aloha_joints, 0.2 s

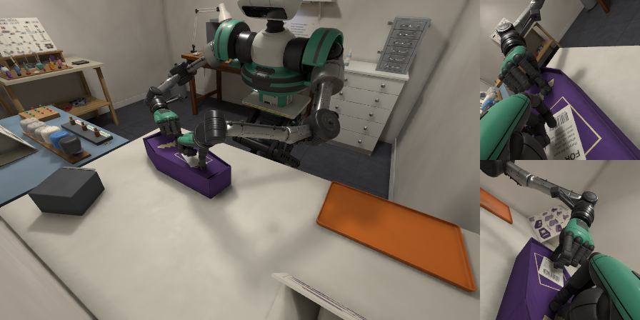R joints 38 56 -39 105 118 -42 -64, 503 -103 856, 18 52 -83, 28 79 55, 0, tips 8 50 121, 18 45 124, 6 44 69, -10 41 61, -22 40 55. L joints 65 22 -47 74 92 -85 -73, 542 22 852, 5 -18 -98, 33 93 -15, 29, tips 16 -17 107, 16 -77 107, 6 -44 75, -10 -40 66, -22 -39 60. Torso joints 197. Base. Camera 917 463 1272, -66 -47 -59, -60 80 3
[1.142, 0.385, -0.813, 1.296, 1.607, -1.486, -1.279, 0.30, 0.016, -0.017, 0.107, 0.016, -0.077, 0.107, 0.006, -0.044, 0.075, -0.010, -0.040, 0.066, -0.022, -0.039, 0.060, 0.670, 0.978, -0.680, 1.833, 2.055, -0.735, -1.111, 0.00, 0.008, 0.050, 0.121, 0.018, 0.045, 0.124, 0.006, 0.044, 0.069, -0.010, 0.041, 0.061, -0.022, 0.040, 0.055, 0.197, 0.000, 0.000, 0.000]

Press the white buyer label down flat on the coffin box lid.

[1.124, 0.373, -0.783, 1.255, 1.660, -1.494, -1.328, 0.27, 0.015, -0.019, 0.105, 0.016, -0.077, 0.108, 0.006, -0.044, 0.074, -0.010, -0.040, 0.066, -0.021, -0.039, 0.059, 0.673, 0.970, -0.688, 1.823, 2.047, -0.737, -1.110, 0.00, 0.016, 0.050, 0.122, 0.019, 0.040, 0.121, 0.006, 0.044, 0.069, -0.011, 0.041, 0.060, -0.021, 0.040, 0.055, 0.197, 0.000, 0.000, 0.000]
